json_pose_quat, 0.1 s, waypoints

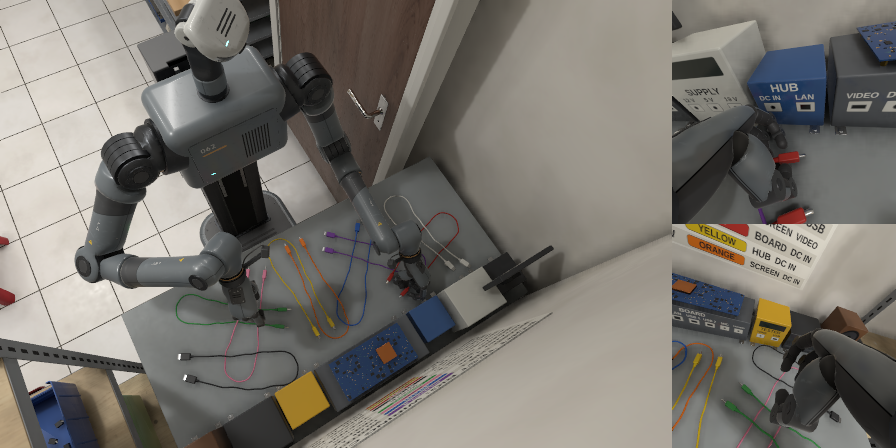R 437 -139 200, 1 21 -98, 91 -41 -7, 13, tips 17 26 108, 26 66 109, 6 44 75, -13 40 67. L 593 274 5, 10 -38 -92, -88 -46 10, 10, tips 17 -28 108, 26 -65 109, 6 -44 75, -13 -40 67. Base. Camera 674 -149 1342, -26 25 -93, 53 84 7
{"right": {"position": [0.437, -0.139, 0.200], "rotation": [0.084, -0.838, -0.536, -0.063], "gripper": 0.013, "thumb": [0.017, 0.026, 0.108], "index": [0.026, 0.066, 0.109], "middle": [0.006, 0.044, 0.075], "ring": [-0.013, 0.040, 0.067]}, "left": {"position": [0.593, 0.274, 0.005], "rotation": [0.141, 0.844, -0.499, 0.140], "gripper": 0.010, "thumb": [0.017, -0.028, 0.108], "index": [0.026, -0.065, 0.109], "middle": [0.006, -0.044, 0.075], "ring": [-0.013, -0.040, 0.067]}, "base": [0.000, 0.000, 0.000]}

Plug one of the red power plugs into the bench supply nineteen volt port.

{"right": {"rotation": [0.085, -0.835, -0.540, -0.062]}, "left": {"position": [0.594, 0.274, 0.001], "rotation": [0.142, 0.840, -0.505, 0.139], "gripper": 0.006, "thumb": [0.017, -0.033, 0.108], "index": [0.026, -0.061, 0.110], "middle": [0.006, -0.044, 0.073]}}
